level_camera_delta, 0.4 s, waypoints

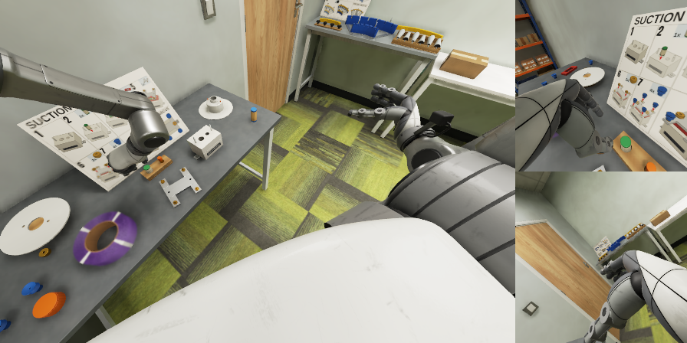R 298 286 422, -66 17 73, 73 -6 68, 104, tips 9 -10 133, 25 112 135, 7 113 135, -11 113 131. L -432 489 353, -26 91 32, 84 5 55, 25, tips 14 -22 134, 16 -80 135, 7 -47 80, -11 -44 72. Base. Head -25 57. Camera 612, 0 84 55, 100 0 0

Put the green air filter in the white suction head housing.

R500500500500500500500 L493515528495542492499t500500500i500500500m500501500r501500500 B500500500
